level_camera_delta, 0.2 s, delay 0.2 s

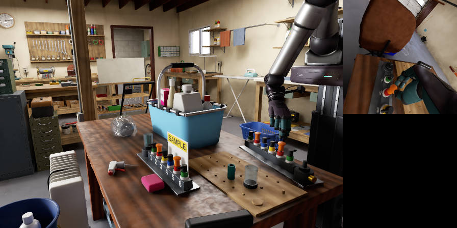R 433 298 876, 0 100 0, -15 0 -99, 9, tips 15 35 124, 24 59 125, 6 59 125, -10 40 66, -22 39 60. Base. Camera 435, -1 22 97, 100 3 0

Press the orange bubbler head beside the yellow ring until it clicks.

R500502499t500500500i500500500m500500500r500500500l500500500 B500500500
